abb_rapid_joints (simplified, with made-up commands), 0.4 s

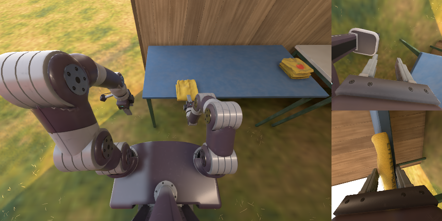R joints -1 47 71 63 1 -81 -90, 550 -186 7, 98 0 -18, -18 0 -98, 48. L joints 4 0 18 124 0 38 -93, 338 210 200, 0 0 -100, 100 3 0, 50. Torso joints 694. Base. Head 0 60. Camera 9 0 753, 50 0 -87, 0 -100 0
T_ROB_R: MoveAbsJ [-0.7,47.2,71.1,62.8,0.8,-80.8,-90.1], v10, fine, tool0;
T_ROB_R: g_MoveTo 48.0;
T_ROB_L: MoveAbsJ [4.4,0.2,18.2,123.6,0.3,37.9,-92.9], v10, fine, tool0;
T_ROB_L: g_MoveTo 50.0;
Set_torso [694.0];
Set_base [0.0,0.0,0.0];
Set_head [0.0,60.0];

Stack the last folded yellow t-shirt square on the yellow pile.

T_ROB_R: MoveAbsJ [-0.8,47.1,71.1,62.8,0.9,-80.7,-90.1], v10, fine, tool0;
T_ROB_R: g_MoveTo 36.0;
Set_base [0.2,0.0,0.0];
